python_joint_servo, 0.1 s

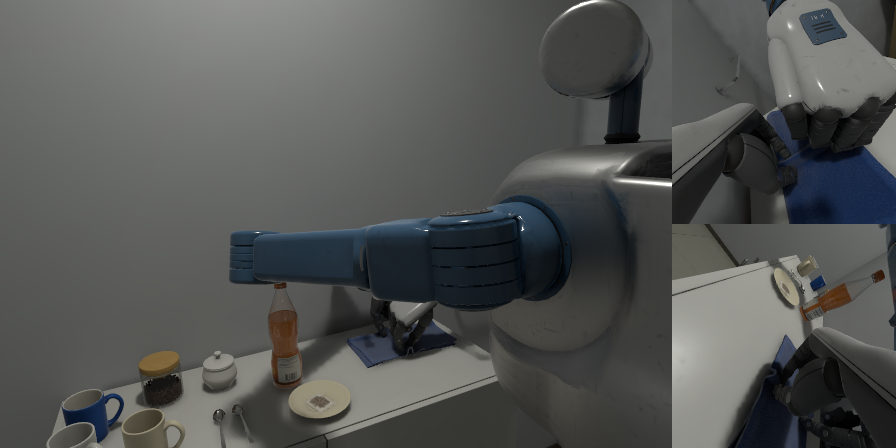R joints 61 40 -82 114 59 -48 -21, 632 2 23, 33 0 -94, 0 100 1, 0, tips 22 56 174, 23 78 176, 9 63 90, -15 60 80, -31 59 73. L joints 81 28 -101 81 115 -48 -49, 730 -3 25, -7 0 -100, -1 100 0, 6, tips 22 -45 177, 23 -82 179, 9 -62 106, -14 -57 94, -30 -56 85. Torso joints 449. Camera -350 626 636, 90 -39 -21, -40 -91 -5
right.servo_j([1.069, 0.693, -1.437, 1.988, 1.030, -0.831, -0.364])
right.gripper.move(0.000)
right.move_thumb(0.022, 0.056, 0.174)
right.move_index(0.023, 0.078, 0.176)
right.move_middle(0.009, 0.063, 0.090)
right.move_ring(-0.015, 0.060, 0.080)
right.move_little(-0.031, 0.059, 0.073)
left.servo_j([1.417, 0.486, -1.762, 1.417, 2.015, -0.836, -0.860])
left.gripper.move(0.006)
left.move_thumb(0.022, -0.045, 0.177)
left.move_index(0.023, -0.082, 0.179)
left.move_middle(0.009, -0.062, 0.106)
left.move_ring(-0.014, -0.057, 0.094)
left.move_little(-0.030, -0.056, 0.085)
torso.move(0.449)

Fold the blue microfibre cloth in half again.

right.servo_j([1.067, 0.691, -1.439, 1.983, 1.030, -0.829, -0.367])
right.move_thumb(0.026, 0.087, 0.161)
right.move_index(0.029, 0.049, 0.162)
right.move_middle(0.009, 0.064, 0.089)
right.move_ring(-0.015, 0.061, 0.079)
left.servo_j([1.413, 0.484, -1.764, 1.413, 2.014, -0.837, -0.863])
left.gripper.move(0.000)
left.move_thumb(0.022, -0.050, 0.177)
left.move_index(0.024, -0.075, 0.179)
left.move_ring(-0.014, -0.057, 0.093)
left.move_little(-0.030, -0.056, 0.084)
